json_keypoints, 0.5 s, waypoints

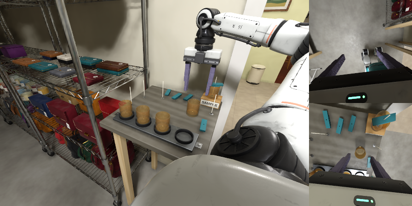R 218 -636 128, 0 0 -100, -100 1 0, 80. L 396 193 329, 0 0 -100, 0 -100 0, 128. Base. Head -61 31. Camera 114 -79 387, 42 -75 -52, -87 -49 0
{"right": {"points": [218.7, -636.5, 248.1, 268.3, -636.6, 128.0, 168.4, -635.4, 128.3]}, "left": {"points": [396.0, 192.8, 449.2, 396.0, 118.6, 329.3, 395.8, 266.6, 329.0]}, "base": [0.0, 0.0, 0.000], "head": [-1.063, 0.544]}

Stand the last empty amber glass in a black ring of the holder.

{"right": {"points": [219.4, -636.9, 207.3, 268.9, -637.3, 87.1, 169.0, -636.0, 87.6]}, "base": [-0.1, 0.0, 0.000]}
